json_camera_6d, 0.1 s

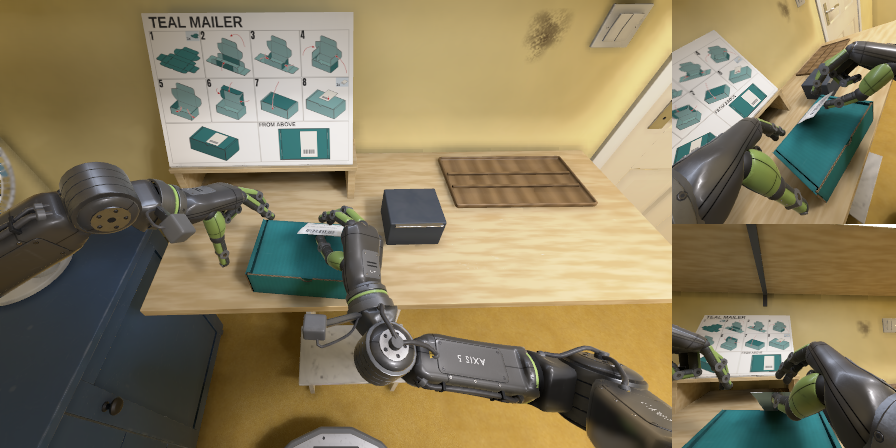R -19 10 524, -53 -28 80, 34 -94 -10, 19, tips 15 29 124, 23 63 125, 6 63 125, -10 40 66, -21 40 59. L -159 20 535, 21 62 76, -54 72 -44, 96, tips 15 10 124, 24 -103 125, 6 -103 125, -10 -40 66, -22 -40 59. Base. Head 0 49. Camera 1411, 0 -66 -75
{"right": {"position": [-0.019, 0.010, 0.524], "rotation": [-0.779, -0.216, -0.589, 0.335, -0.937, -0.101], "gripper": 0.019, "thumb": [0.015, 0.029, 0.124], "index": [0.023, 0.063, 0.125], "middle": [0.006, 0.063, 0.125], "ring": [-0.010, 0.040, 0.066], "little": [-0.021, 0.040, 0.059]}, "left": {"position": [-0.159, 0.020, 0.535], "rotation": [0.816, 0.314, -0.486, -0.537, 0.722, -0.435], "gripper": 0.096, "thumb": [0.015, 0.010, 0.124], "index": [0.024, -0.103, 0.125], "middle": [0.006, -0.103, 0.125], "ring": [-0.010, -0.040, 0.066], "little": [-0.022, -0.040, 0.059]}, "base": [0.000, 0.000, 0.000], "head": [0.000, 0.849]}

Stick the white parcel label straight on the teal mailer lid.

{"right": {"position": [-0.020, 0.021, 0.526], "rotation": [-0.774, -0.229, -0.590, 0.341, -0.936, -0.084], "gripper": 0.019, "thumb": [0.015, 0.029, 0.125], "index": [0.023, 0.063, 0.125], "middle": [0.006, 0.063, 0.125], "ring": [-0.010, 0.040, 0.066], "little": [-0.021, 0.040, 0.059]}, "left": {"position": [-0.159, 0.020, 0.534], "rotation": [0.816, 0.314, -0.485, -0.537, 0.722, -0.436], "gripper": 0.096, "thumb": [0.015, 0.010, 0.124], "index": [0.024, -0.103, 0.125], "middle": [0.006, -0.103, 0.125], "ring": [-0.010, -0.040, 0.066], "little": [-0.022, -0.040, 0.059]}, "base": [0.000, 0.000, 0.000], "head": [0.000, 0.849]}
